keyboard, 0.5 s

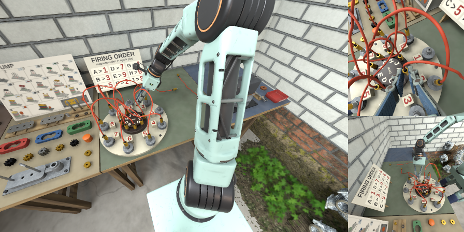R -193 462 503, -55 83 -10, -17 0 98, 14. Base. Camera 587, 0 76 65, 100 0 0

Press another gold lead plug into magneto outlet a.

> a18 f17 s6 k1 q2 j3 x14
